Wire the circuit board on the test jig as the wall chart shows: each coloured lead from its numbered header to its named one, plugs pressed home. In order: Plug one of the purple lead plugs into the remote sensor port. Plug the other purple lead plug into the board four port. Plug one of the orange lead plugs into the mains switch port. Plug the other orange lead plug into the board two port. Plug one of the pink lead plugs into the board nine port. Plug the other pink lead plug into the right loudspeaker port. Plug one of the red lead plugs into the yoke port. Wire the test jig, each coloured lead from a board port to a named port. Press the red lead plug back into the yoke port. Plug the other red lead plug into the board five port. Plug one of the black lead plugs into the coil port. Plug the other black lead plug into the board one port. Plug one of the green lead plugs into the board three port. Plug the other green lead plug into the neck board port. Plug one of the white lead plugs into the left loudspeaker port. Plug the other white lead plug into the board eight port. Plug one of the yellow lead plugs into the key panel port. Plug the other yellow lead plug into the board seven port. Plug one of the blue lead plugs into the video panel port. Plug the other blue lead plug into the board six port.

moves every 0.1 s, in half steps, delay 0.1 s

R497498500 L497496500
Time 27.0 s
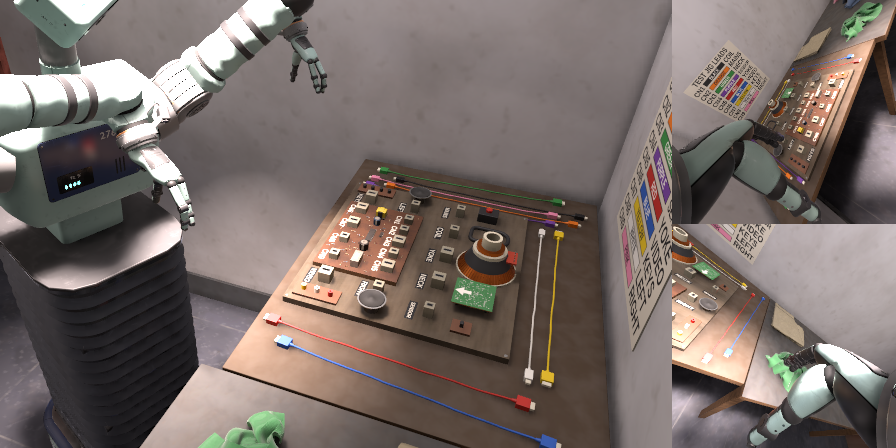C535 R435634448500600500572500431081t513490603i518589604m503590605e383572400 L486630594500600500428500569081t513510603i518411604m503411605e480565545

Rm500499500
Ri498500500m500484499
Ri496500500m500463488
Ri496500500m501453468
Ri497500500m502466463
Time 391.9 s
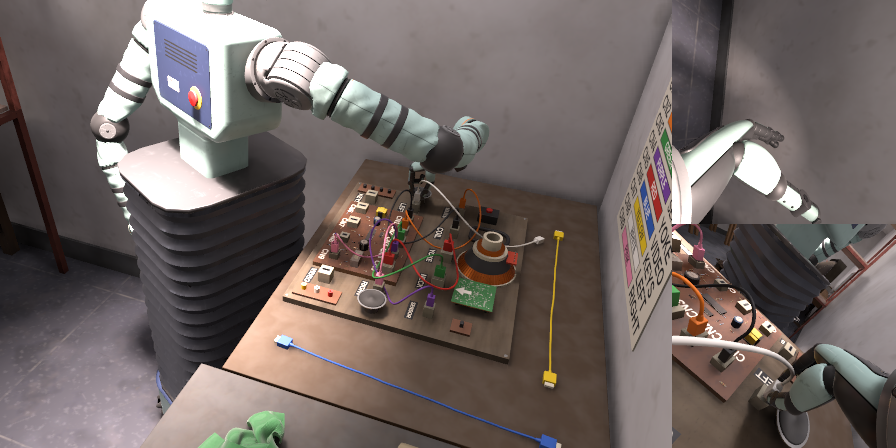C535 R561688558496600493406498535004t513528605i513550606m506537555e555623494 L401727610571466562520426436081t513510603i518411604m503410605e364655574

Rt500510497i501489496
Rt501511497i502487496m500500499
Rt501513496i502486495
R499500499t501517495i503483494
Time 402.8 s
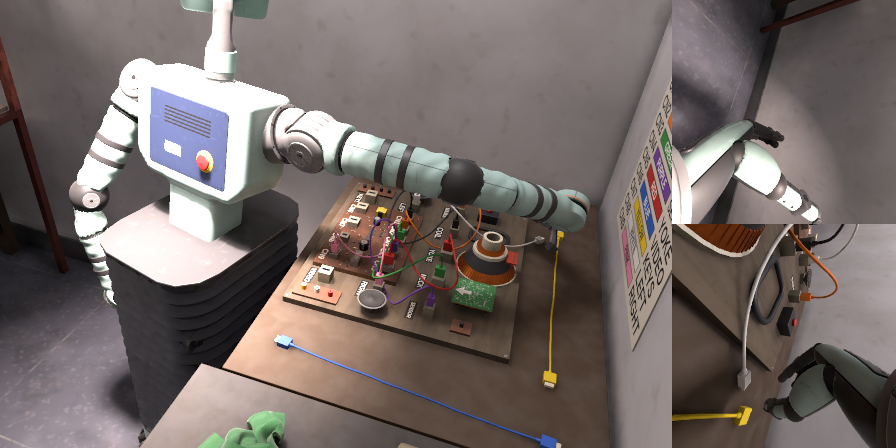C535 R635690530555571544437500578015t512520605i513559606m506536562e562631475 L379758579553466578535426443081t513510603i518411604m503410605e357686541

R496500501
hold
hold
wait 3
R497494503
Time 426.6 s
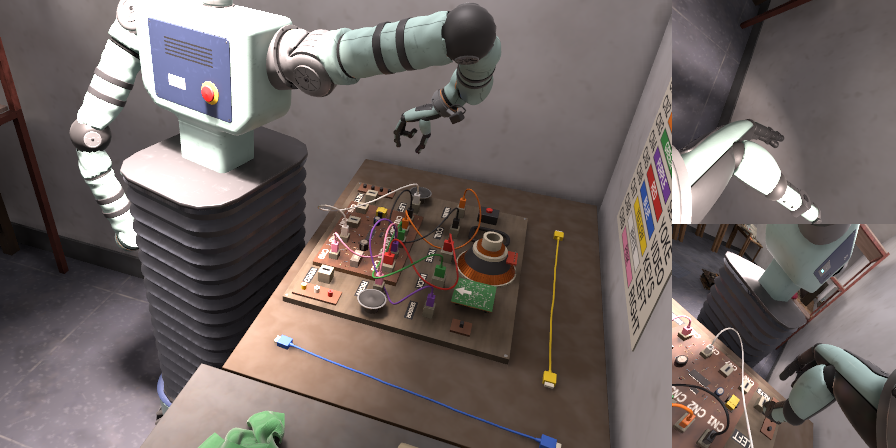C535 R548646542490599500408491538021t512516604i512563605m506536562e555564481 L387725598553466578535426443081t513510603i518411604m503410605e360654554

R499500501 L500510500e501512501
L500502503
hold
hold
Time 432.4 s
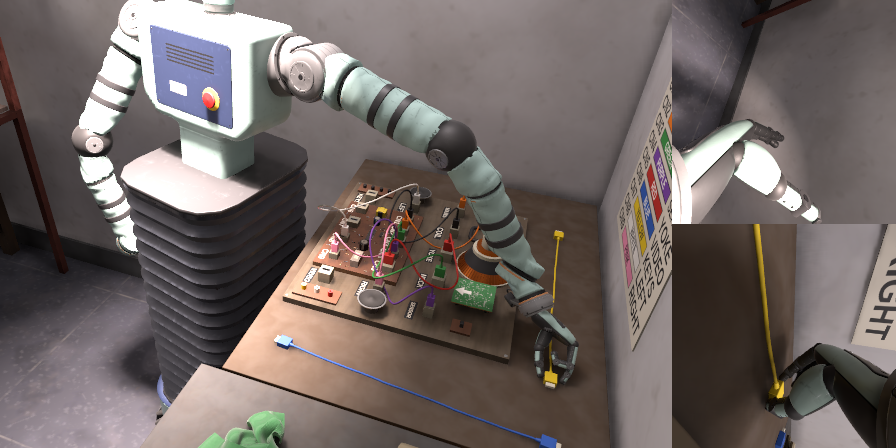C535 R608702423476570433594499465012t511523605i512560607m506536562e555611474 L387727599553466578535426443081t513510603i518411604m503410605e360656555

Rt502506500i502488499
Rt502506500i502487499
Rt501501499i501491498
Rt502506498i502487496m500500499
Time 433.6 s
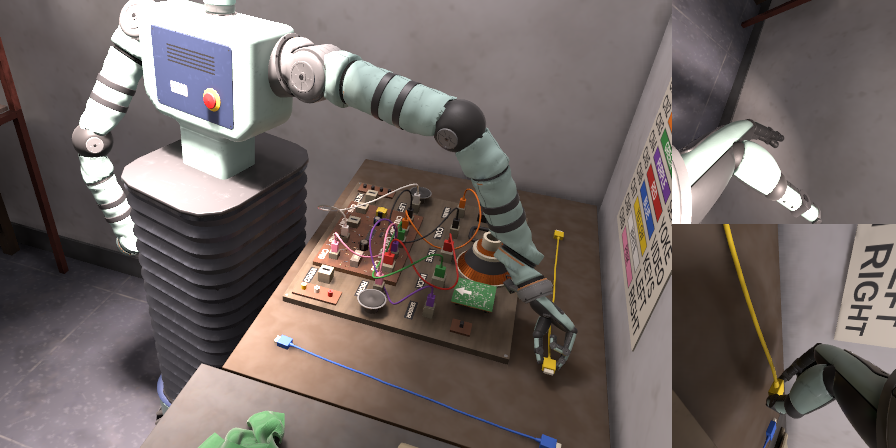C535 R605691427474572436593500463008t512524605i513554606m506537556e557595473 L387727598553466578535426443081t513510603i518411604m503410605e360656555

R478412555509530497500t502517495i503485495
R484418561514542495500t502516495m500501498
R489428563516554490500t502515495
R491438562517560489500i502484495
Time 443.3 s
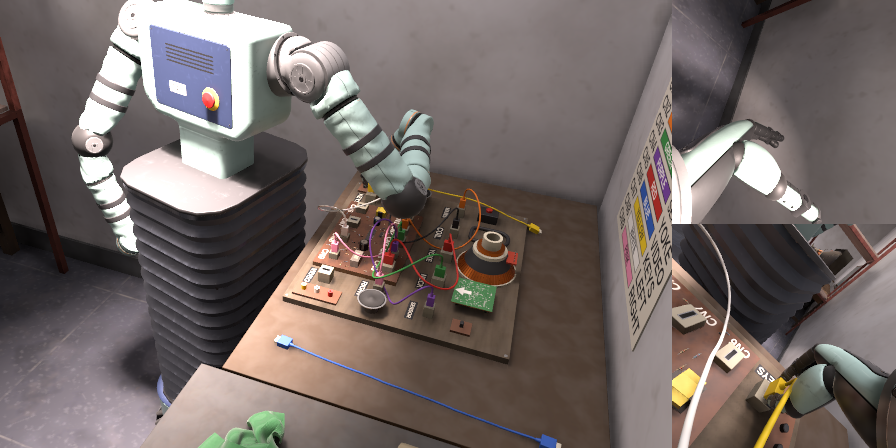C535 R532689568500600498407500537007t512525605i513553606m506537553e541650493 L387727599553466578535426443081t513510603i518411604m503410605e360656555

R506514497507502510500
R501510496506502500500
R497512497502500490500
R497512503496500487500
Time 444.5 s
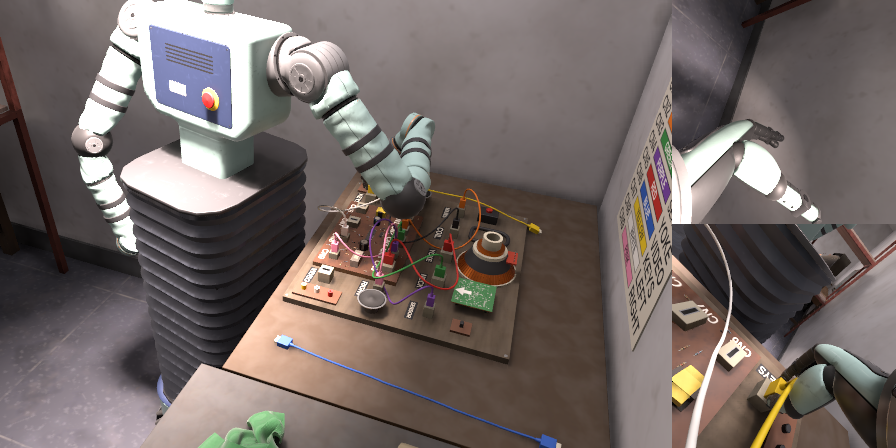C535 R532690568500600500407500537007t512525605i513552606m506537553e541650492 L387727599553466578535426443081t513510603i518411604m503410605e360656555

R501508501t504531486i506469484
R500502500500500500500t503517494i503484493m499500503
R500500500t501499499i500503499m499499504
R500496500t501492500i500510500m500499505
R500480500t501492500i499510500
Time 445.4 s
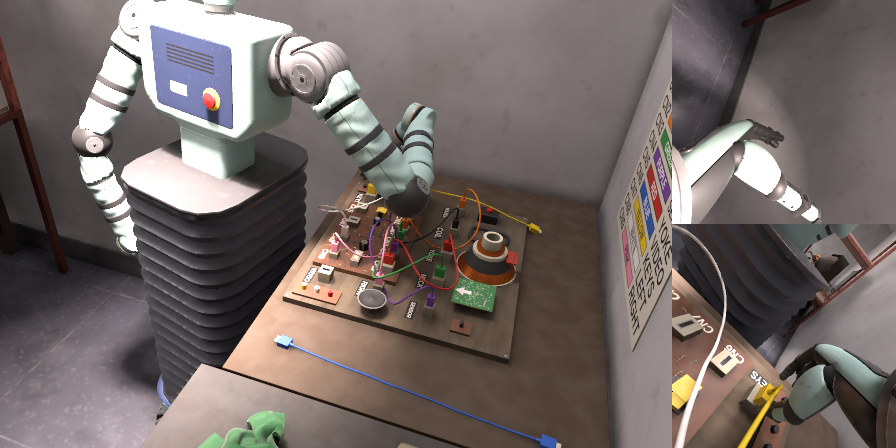C535 R532678568501600500407500537021t513516604i513563605m505536561e545647493 L387727599553466578535426443081t513510603i518411604m503410605e360656555

R513384507t500501500
R532388516e549458542
R551402526e550452549
R573434538e549448547
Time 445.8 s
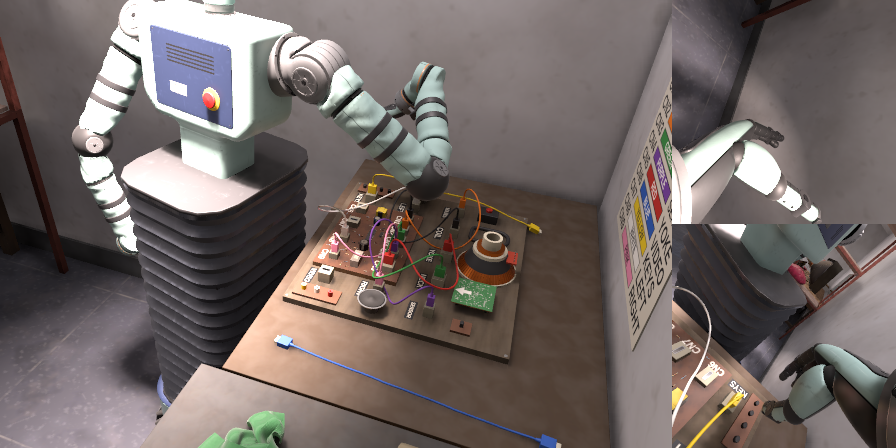C535 R538653570501600500407501537020t513516604i513562605m506536562e556637501 L387727599553466578535426443081t513510603i518411604m503410605e360656555

R590466544e540450544
R573484535e526464533
R541494522
R517498509
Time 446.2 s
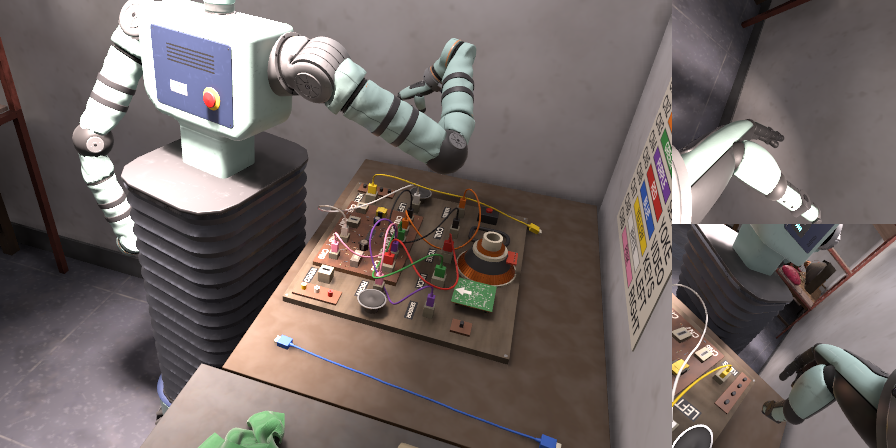C535 R554647578500600500407500537020t513516604i513562605m506536562e562629508 L387727599553466578535426443081t513510603i518411604m503410605e361656555

hold
hold
hold
hold
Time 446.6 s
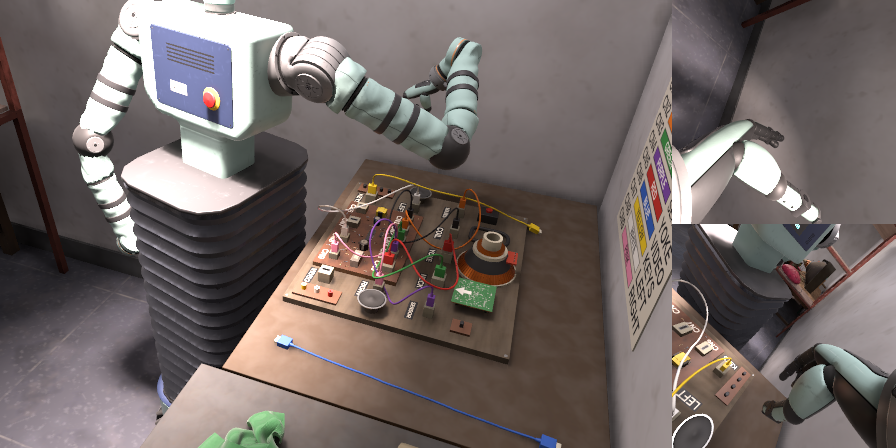C535 R555647578500600500407500537020t513516604i513562605m506536562e563629508 L387727599553466578535426443081t513510603i518411604m503410605e360656555

hold
B500500495
B500500482
B500500465
B501500451
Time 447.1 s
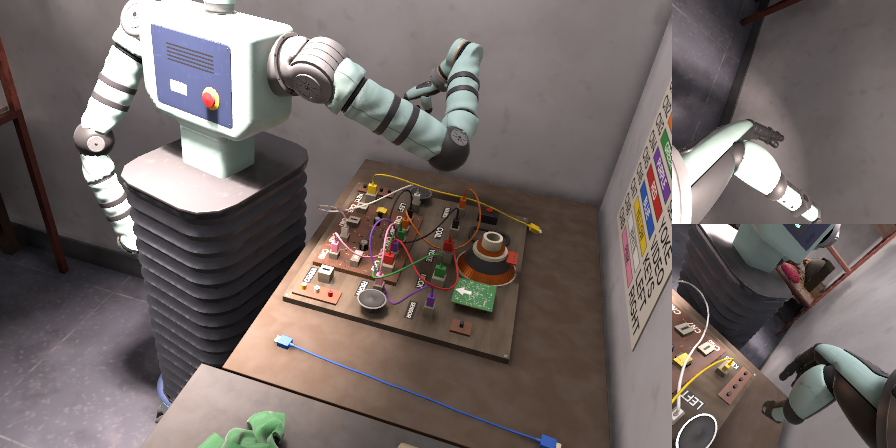C535 R556647574500600500409500540020t513516604i513562605m506536562e560629501 L389727601556466576533426442081t513510603i518411604m503410605e361656559

B501500442
B500500441
B500500448
B500500461
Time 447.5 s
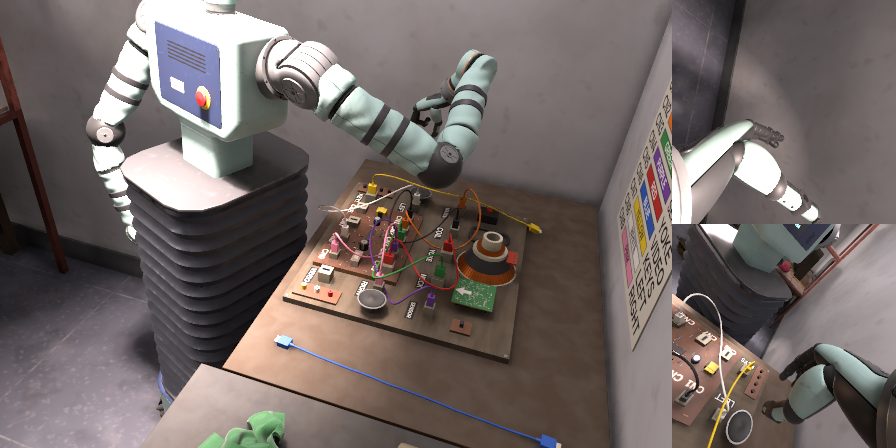C535 R560647554500600500417500555020t513516604i513562605m506536562e551629482 L400727609568466565523426437081t513510603i518411604m503410605e365656573

B500500479
hold
hold
hold
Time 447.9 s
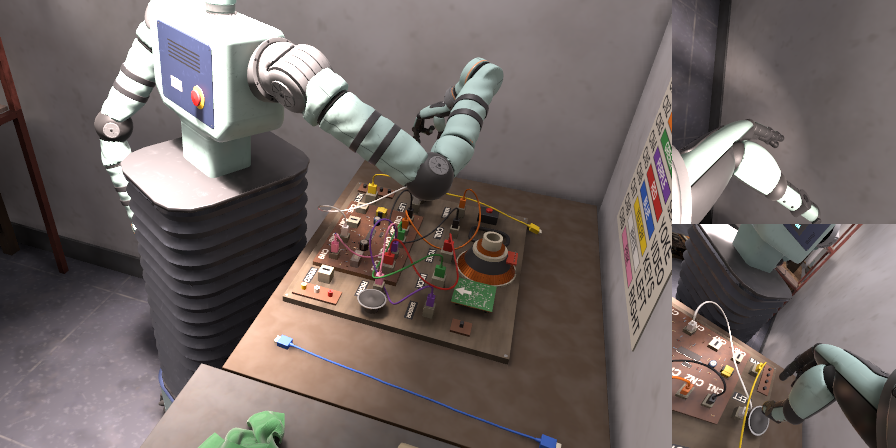C535 R560647548500600500420500560020t513516604i513562605m506536562e549629478 L403727611571466561519426436081t513510603i518411604m503410605e366656576

hold
hold
R510486499501506499500
R527474499504514496500
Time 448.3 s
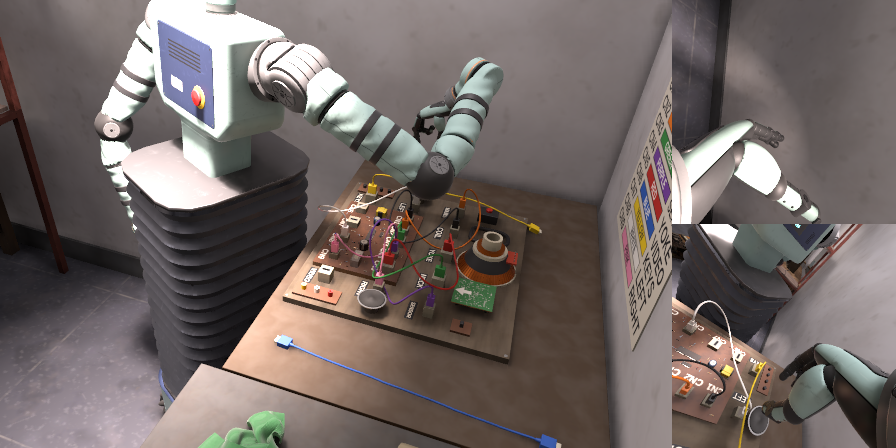C535 R560646548500600500420500560020t513516604i513562605m506536562e549629478 L403727611571466561519426436081t513510603i518411604m503410605e366656576

R557474498509530492500
R586480497511544489500
R603490494513550485500
R609500494510552482500
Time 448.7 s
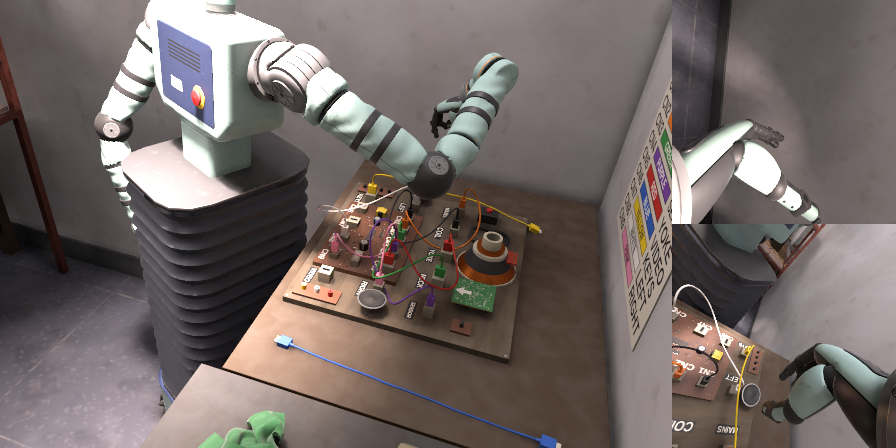C535 R576642547508600506438500579020t513516604i513562605m506536562e549629477 L403727611571466561519426436081t513510603i518411604m503410605e366656576

R610512496509554480500e494522517
R610520496507554479500e493528524
R610522496506554477500
R609524497503554477500e500516525
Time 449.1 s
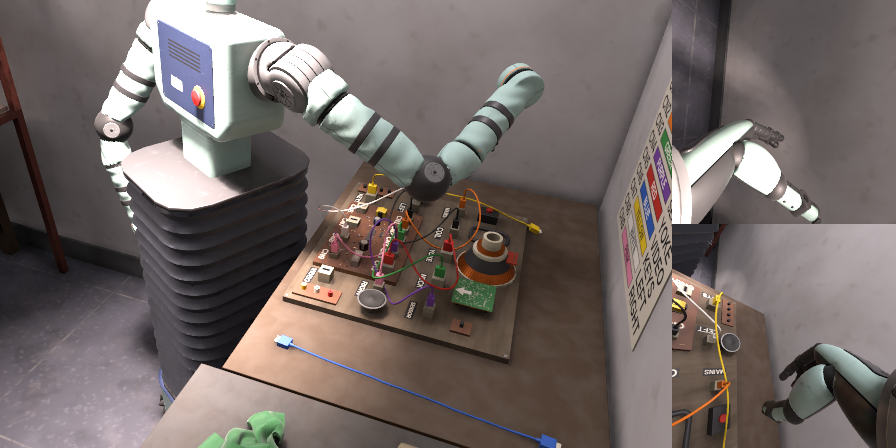C535 R601645545524597506474500597020t513516604i513562605m506536562e548633482 L403727611571466561519426436081t513510603i518411604m503410605e366656576

R605534499502552479500e503506517
R596550498499548479500e503502511
R581574500497542480500e497512514
R565598501497536483500e490524521
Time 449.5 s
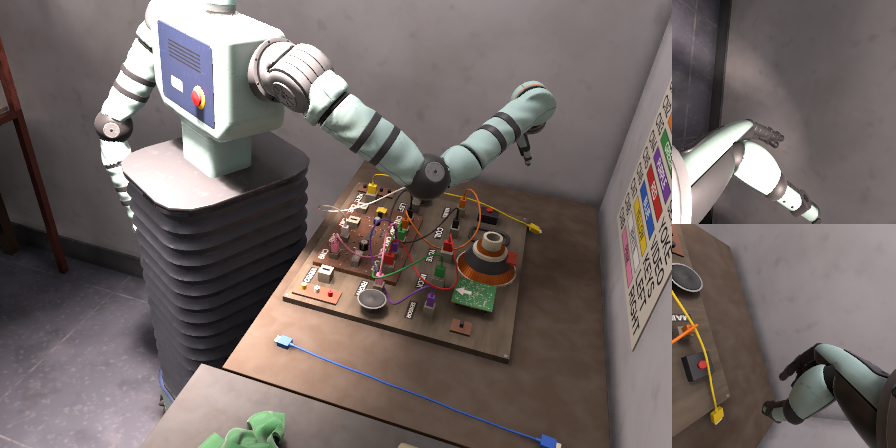C535 R624655544537593495511501599020t513516604i513562605m506536562e549634486 L403727611571466561519426436081t513510603i518411604m503410605e366656576

R548612501497530486500e487528527
R535614502499524487500e484530532
R521598502499516490500
R510574502497508494500
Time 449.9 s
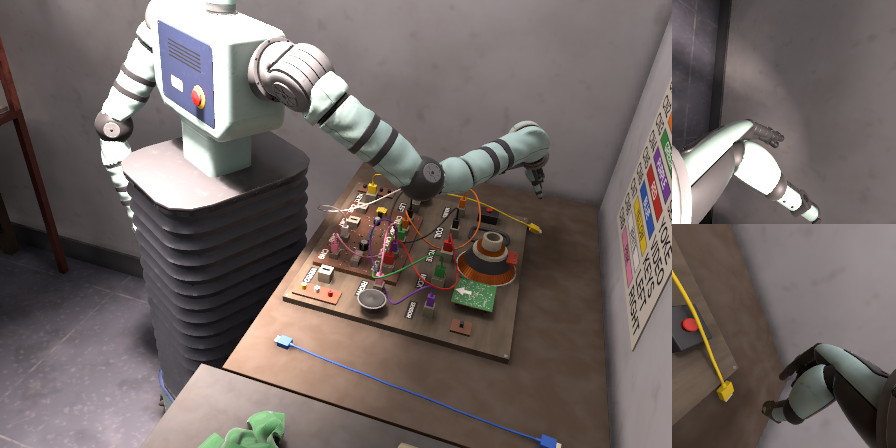C535 R634680544543589486531500595020t513516604i513562605m506536562e547640494 L403727611571466561519426436081t513510603i518411604m503410605e366656576

R501544501499504496500
R497520503
R499506501
hold
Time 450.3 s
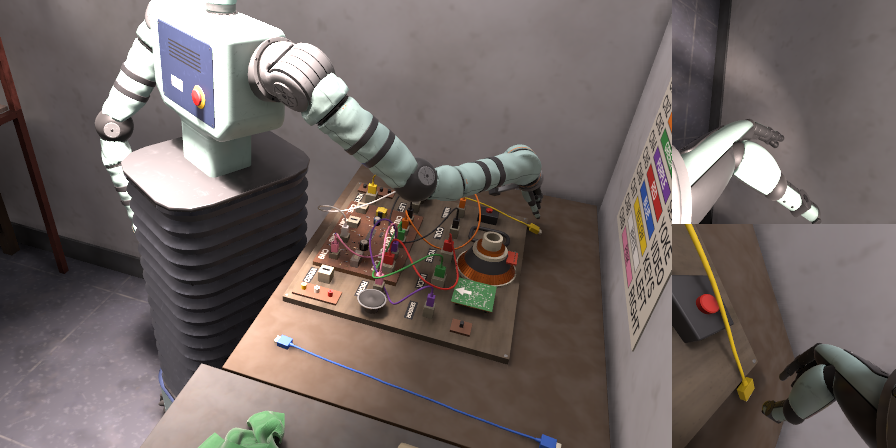C535 R635689544544588484534500594020t513516604i513562605m506536562e546642496 L403727611571466561519426436081t513510603i518411604m503410605e366656576

hold
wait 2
R497496500
R496496499
hold
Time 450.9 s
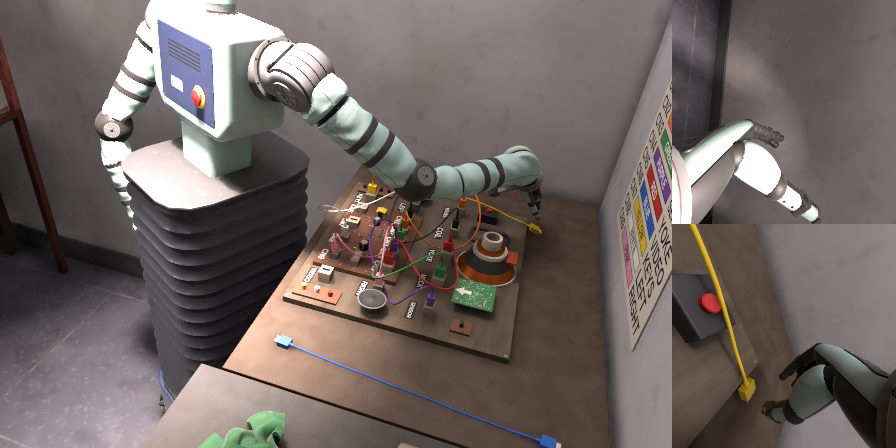C535 R635689544544588484534500594020t513516604i513562605m506536562e545642496 L403727611571466561519426436081t513510603i518411604m503410605e366656576

hold
hold
R500522500500494500500
R500546497500490500500
R499548499500492500500
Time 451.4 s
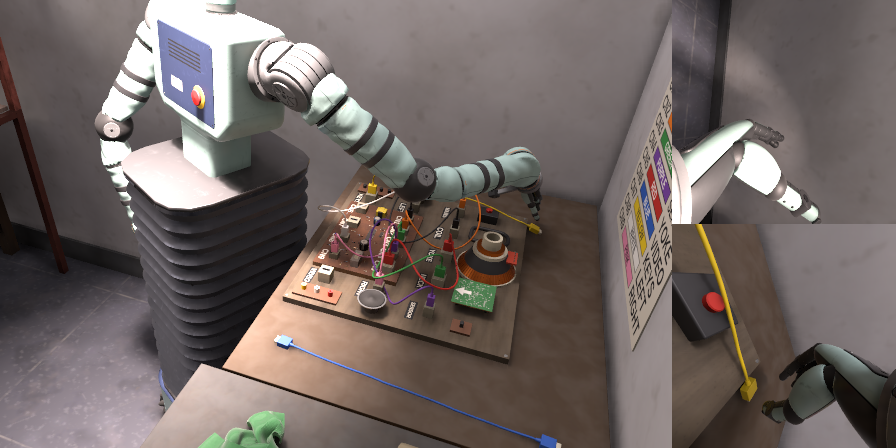C535 R635693543545588485531500595020t513516604i513562605m506536562e545642498 L403727611571466561519426436081t513510603i518411604m503410605e366656576

R500540500
R499526501
R499512501
hold
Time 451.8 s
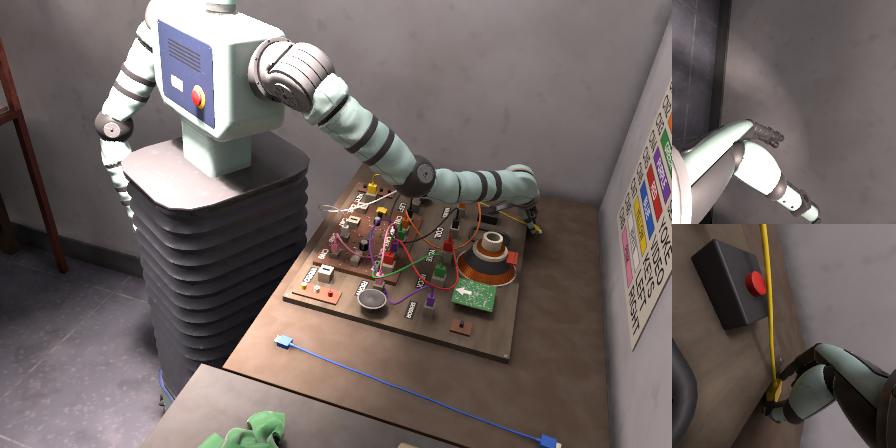C535 R635701543545588487529500596020t513516604i513562605m506536562e546642502 L403727611571466561519426436081t513510603i518411604m503410605e366656576

hold
hold
Rt500505500i500495500
hold
Ri500495500
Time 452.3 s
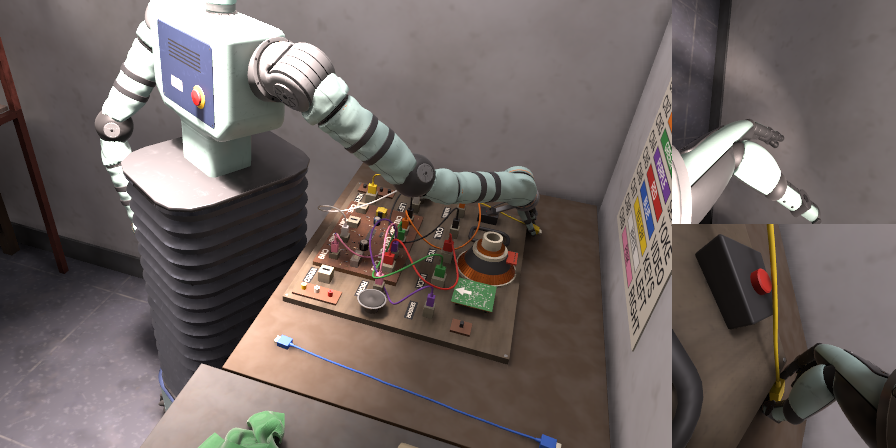C535 R635701543545588486529500596017t513519604i513560605m506536562e546642502 L403727611571466561519426436081t513510603i518411604m503410605e366656576

Rt500504500i500495500
Rt500504500i500495500
Rt500504500i500495500
Rt500501500i500498500
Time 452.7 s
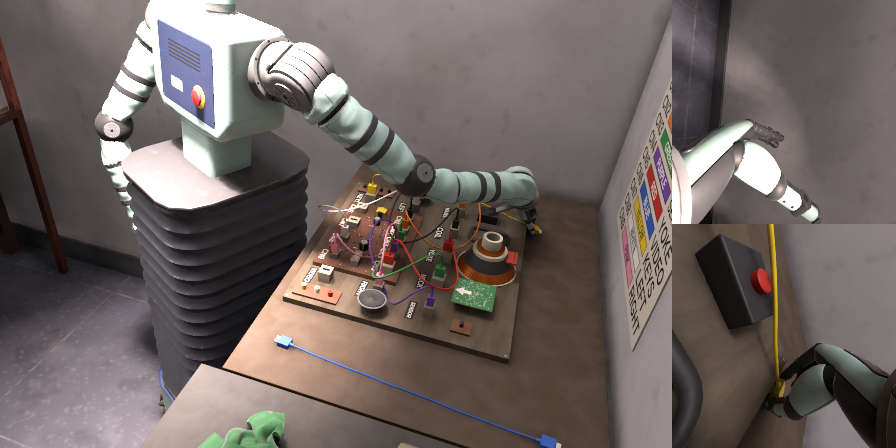C535 R635701543545588486529500596010t513523605i513555606m506536562e546642502 L403727611571466561519426436081t513510603i518411604m503410605e366656576

Rt500506498i501493498m500500499
Rt501511497i502488496m500500497
Rt501513496i502487495
R499492501t501514496i502487496m500500497
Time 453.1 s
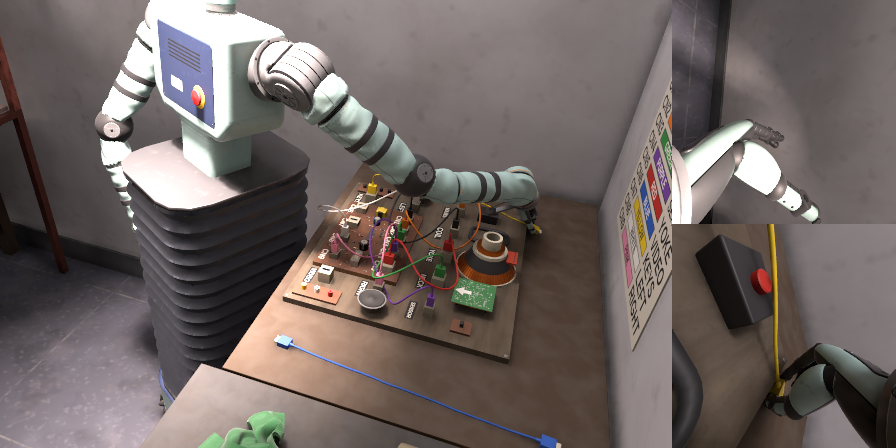C535 R635701543545588486529500596009t513523604i513553605m506536560e546642502 L403727611571466561519426436081t513510603i518411604m503410605e366656576

R497482500m500500497
R499466499
R499444501m500500497
R496422504501494504500
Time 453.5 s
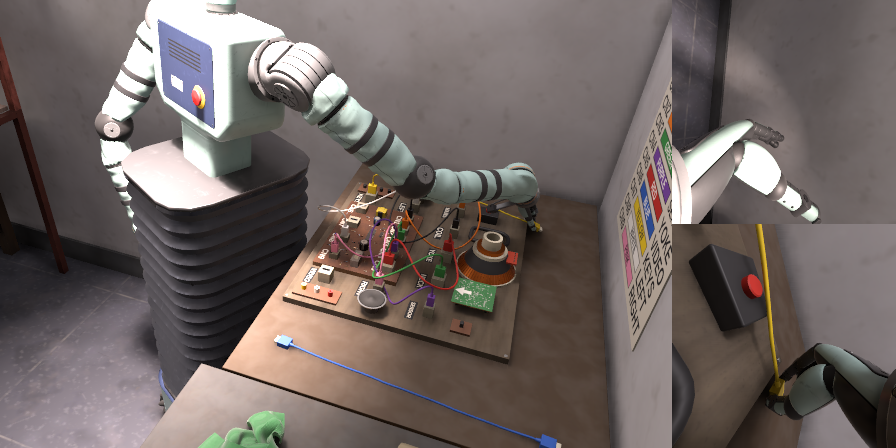C535 R635696543545588486529500596006t513525604i513552605m506536557e546642498 L403727611571466561519426436081t513510603i518411604m503410605e366656576

R491404508503484509500
R487392513504476513500i502488496m500500498
R480388514503470517500
R472388514503466520500
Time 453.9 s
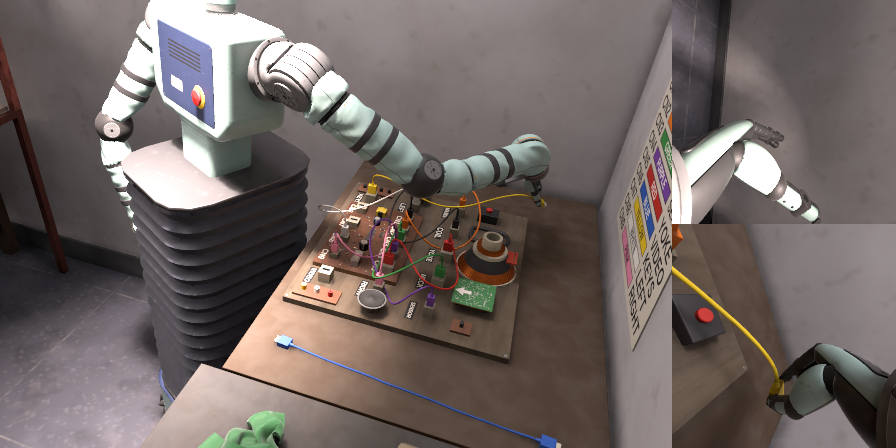C535 R633675545540591493516500599006t512525604i513552605m506537554e551633491 L403727611571466561519426436081t513510603i518411604m503410605e366656576

R462392512503464520500m500501499
R452400511501462521500
R438410508498460524500
R422432503495458524500e512462486
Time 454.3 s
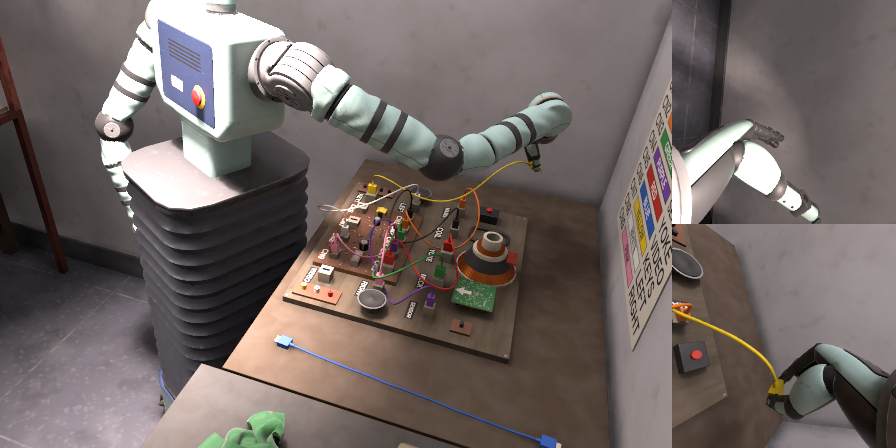C535 R623654548526596503489500599006t512525604i513552605m506537553e556620487 L403727611571466561519426436081t513510603i518411604m503410605e366656576

R408462497495458524500e503480480
R398480493494458525500e496490473
R394488489491460523500
R391494486490462521500
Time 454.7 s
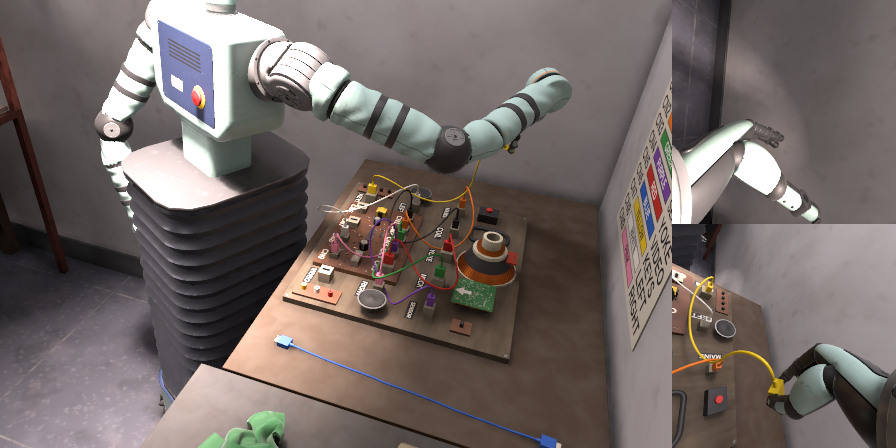C535 R602647547509600503459501591006t512525604i513552605m506537553e555618481 L403727611571466561519426436081t513510603i518411604m503410605e366656576

R390496484491464520500
R389496483490466518500
R389496480488468517500
R390498479490470515500
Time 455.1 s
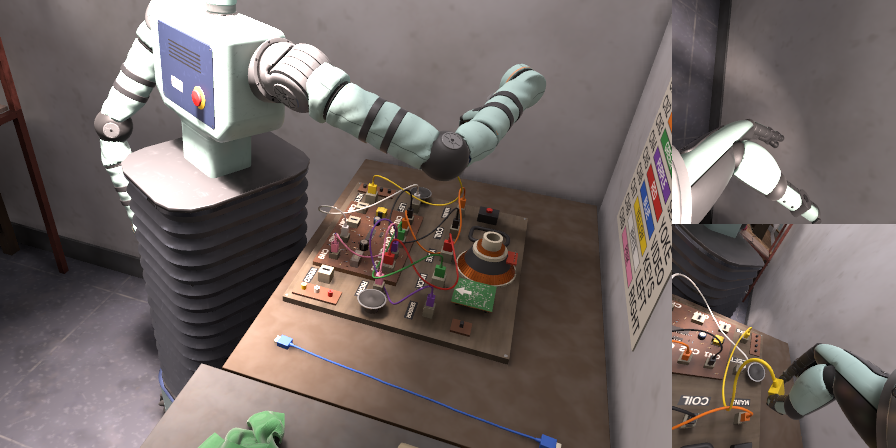C535 R578647543497600496437501577006t512525604i513552605m506537553e552617473 L403727611571466561519426436081t513510603i518411604m503410605e366656576

R390498476490472515500t503512496e483506474
R390496476488472514500e485510481
R390496476489472511500
R390500476489474511500
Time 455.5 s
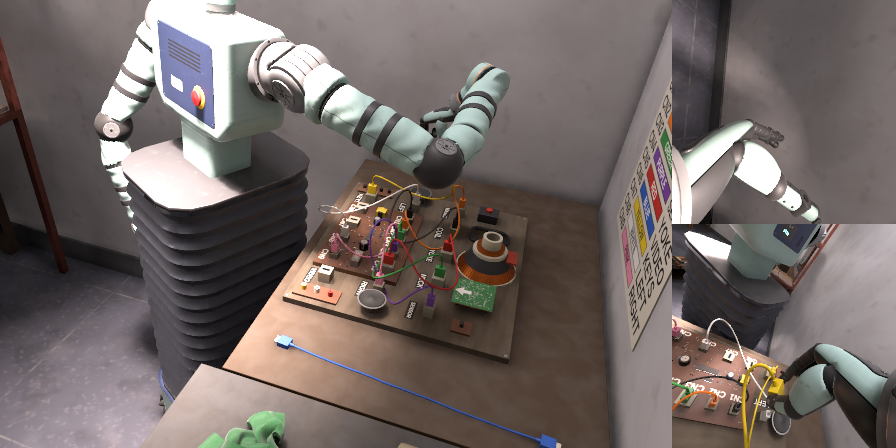C535 R553647538490599486422501562007t513525604i513552605m506537553e548618467 L403727611571466561519426436081t513510603i518411604m503410605e366656576

R389500474487474513500
R396516476487476510500
R407544479489478508500
R425570483490482507500
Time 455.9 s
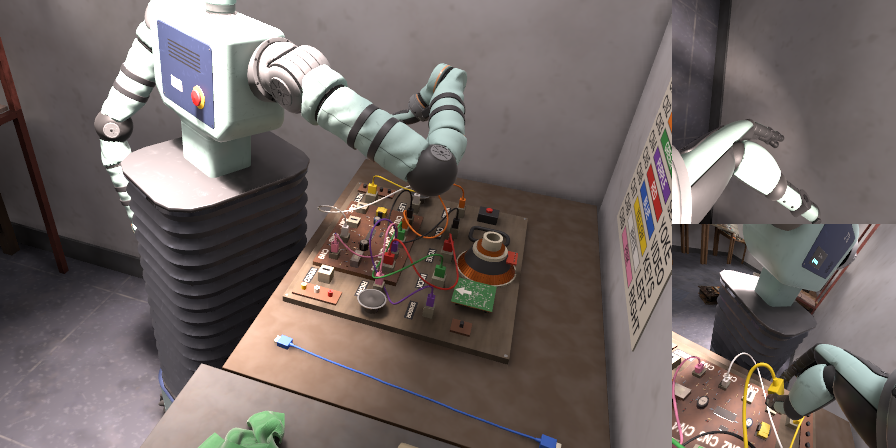C535 R530650532488596475411501546007t514525604i513552605m506537553e545622465 L403727611571466561519426436081t513510603i518411604m503410605e366656576

R444588488494486506500
R461596491496488504500e476546504
R473598495494490503500
R483586500
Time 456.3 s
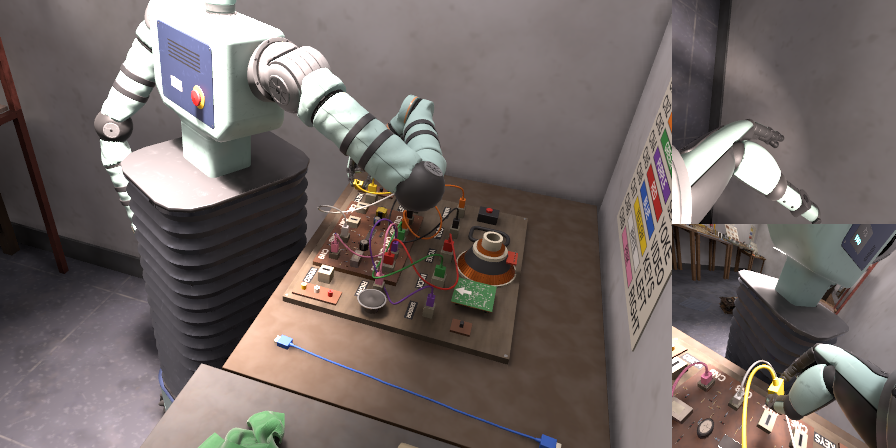C535 R518670528488594468407500536008t514524604i513552605m506537553e541631466 L403727611571466561519426436081t513510603i518411604m503410605e366656576

R492566500500498500500
R497542500
R499520501
R499506501
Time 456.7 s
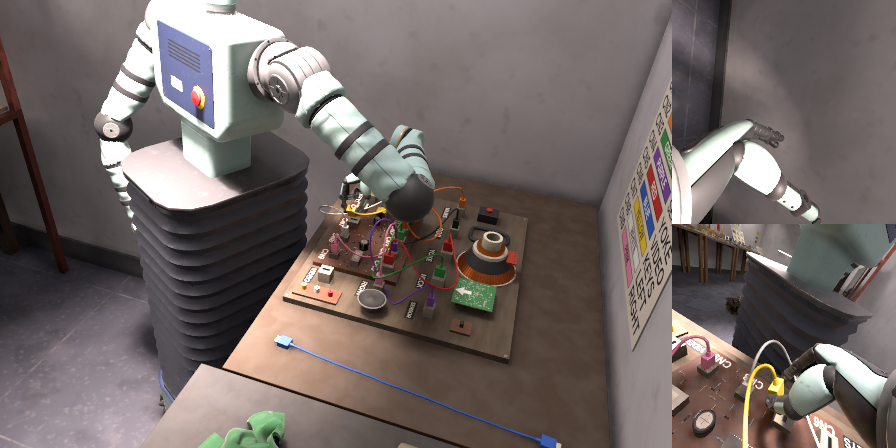C535 R517684528487594467406500534008t514524604i513552605m506537553e538635466 L403727611571466561519426436081t513510603i518411604m503410605e366656576

hold
R501498501
Rt500514497
hold
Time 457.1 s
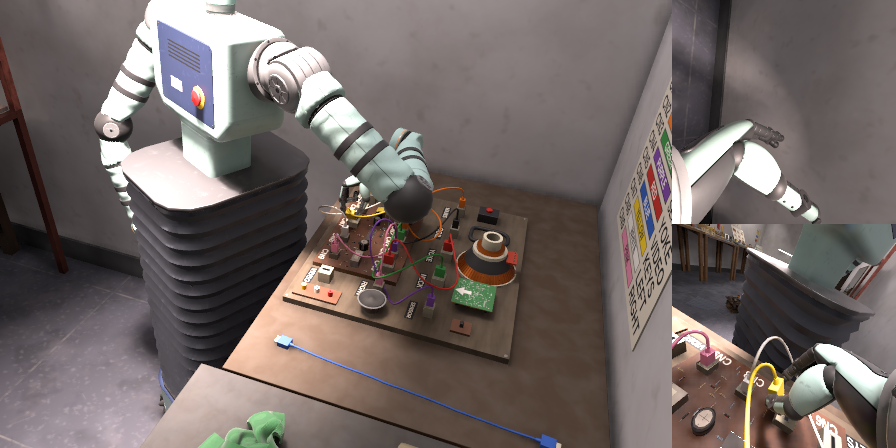C535 R517685528488594467406500534009t514524604i513553605m506537553e538635466 L403727611571466561519426436081t513510603i518411604m503410605e366656576

hold
hold
R500498503
hold
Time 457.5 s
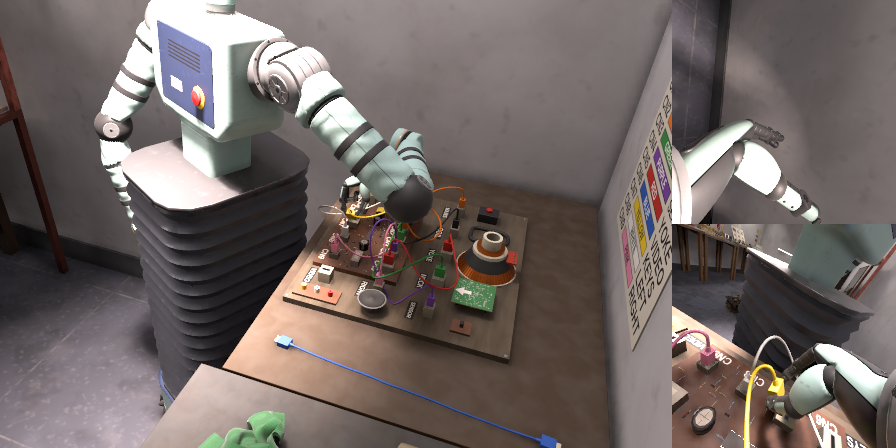C535 R517685528488594467406500534009t512523605i513553605m506537553e538635466 L403727611571466561519426436081t513510603i518411604m503410605e366656576

hold
Rt503515496
hold
hold
hold
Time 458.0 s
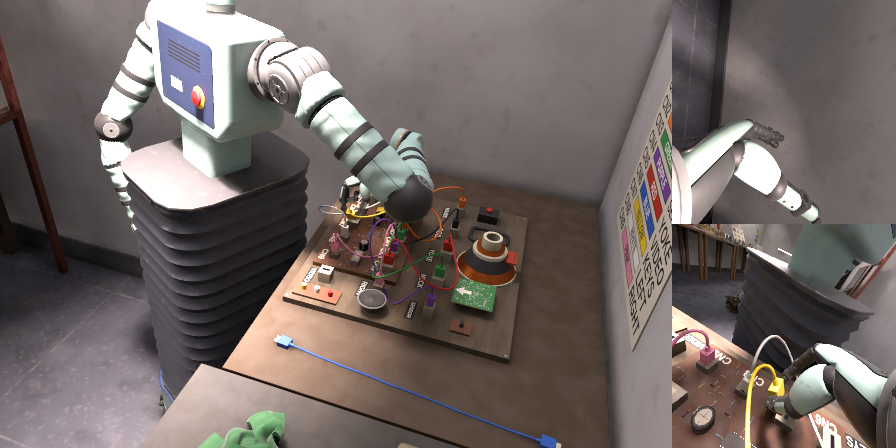C535 R517685528488594467406500534009t513523605i513553605m506537553e538635467 L403727611571466561519426436081t513510603i518411604m503410605e366656576

hold
hold
hold
hold
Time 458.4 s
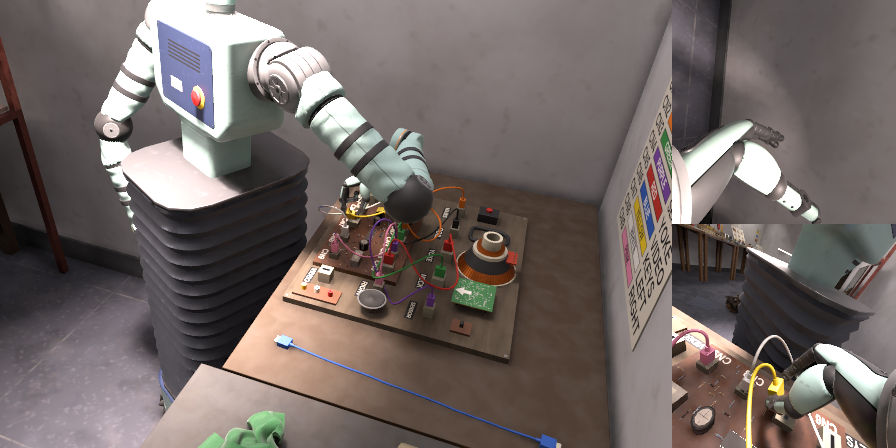C535 R517685528488594467406500534009t513523605i513553605m506537553e538635467 L403727611571466561519426436081t513510603i518411604m503410605e366656576

hold
hold
hold
hold
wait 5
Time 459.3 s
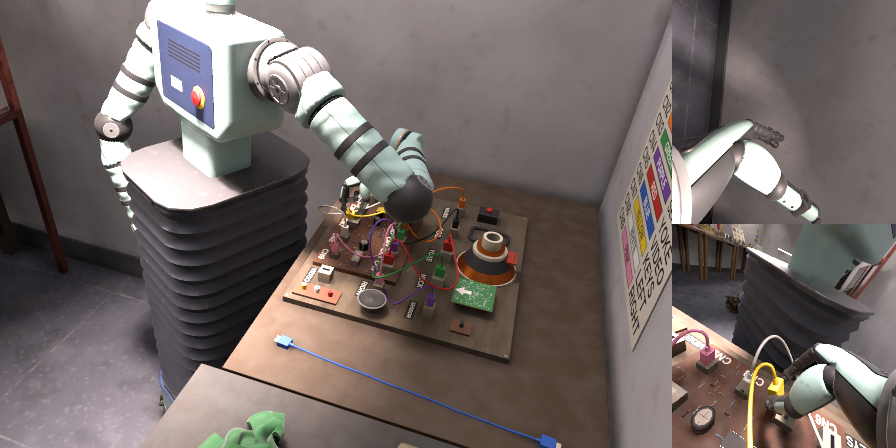C535 R517685528488594467406500534009t513523605i513553605m506537553e538635467 L403727611571466561519426436081t513510603i518411604m503410605e366656576

hold
hold
hold
hold
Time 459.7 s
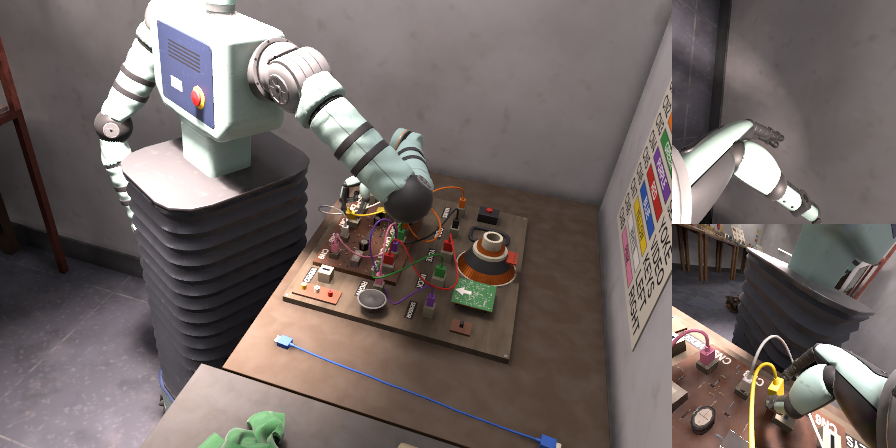C535 R517685528488594467406500534009t513523605i513553605m506537553e538635467 L403727611571466561519426436081t513510603i518411604m503410605e366656576

hold
hold
hold
hold
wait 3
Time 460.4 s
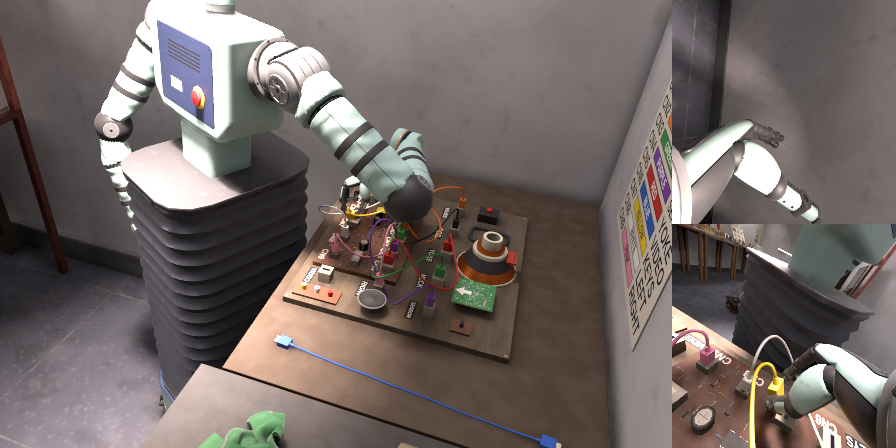C535 R517685528488594467406500534009t513523605i513553605m506537553e538635467 L403727611571466561519426436081t513510603i518411604m503410605e366656576

hold
hold
hold
hold
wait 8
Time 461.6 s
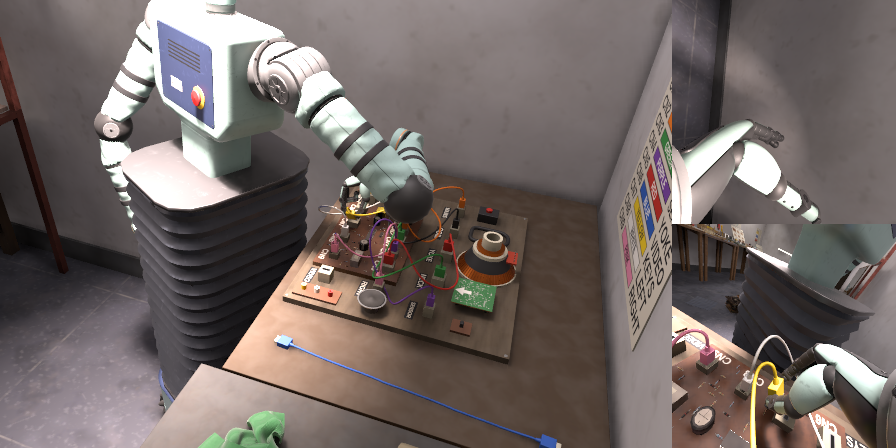C535 R517685528488594467406500534009t513523605i513553605m506537553e538635467 L403727611571466561519426436081t513510603i518411604m503410605e366656576

hold
hold
hold
hold
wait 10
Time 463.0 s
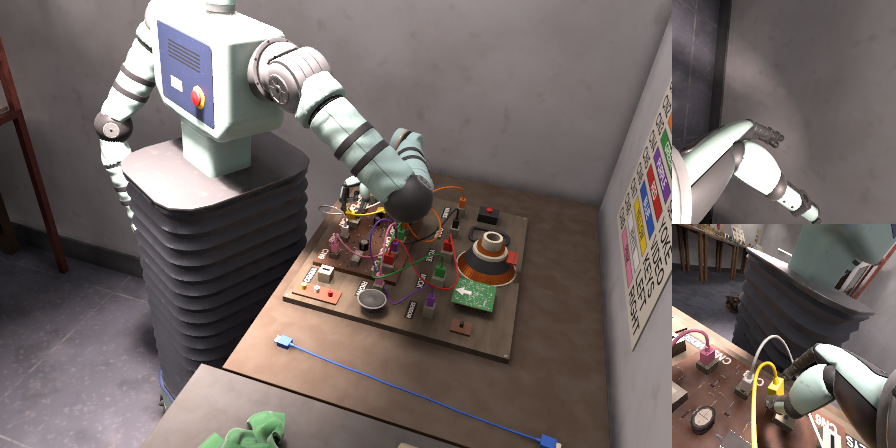C535 R517685528488594467406500534009t513523605i513553605m506537553e538635467 L403727611571466561519426436081t513510603i518411604m503410605e366656576

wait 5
Rt502515495i502488496
hold
hold
hold
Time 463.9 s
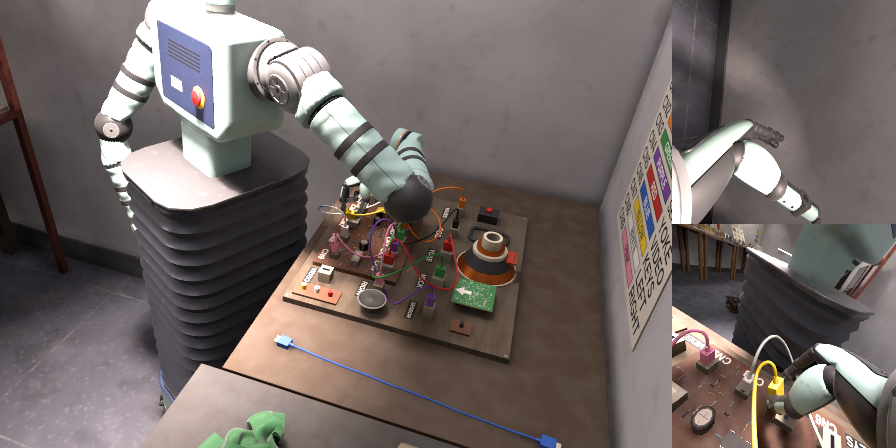C535 R517685528488594467406500534009t513524604i513553605m506537553e538635467 L403727611571466561519426436081t513510603i518411604m503410605e366656576

hold
hold
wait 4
R501512504506494509500
R504526507510490516500
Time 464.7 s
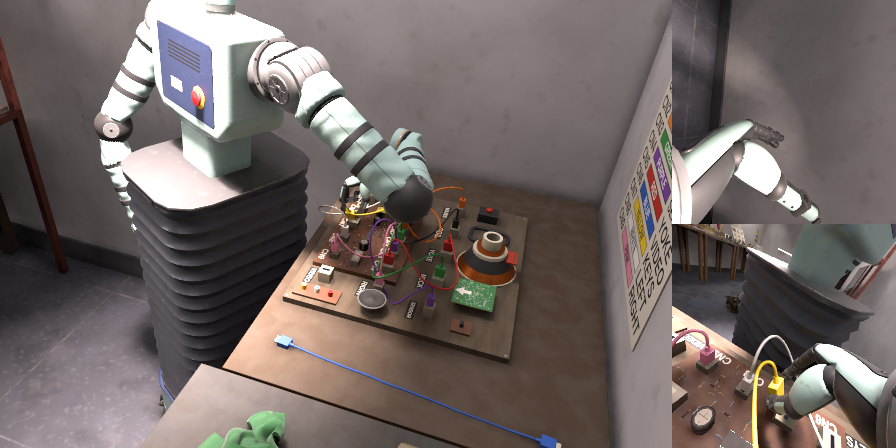C535 R517686529486594469406497533009t513524604i513554605m506537553e538636467 L403727611571466561519426436081t513510603i518411604m503410605e366656576

R503524506
R501516504503498503500
R501506507507500499500
R503498511514500495500
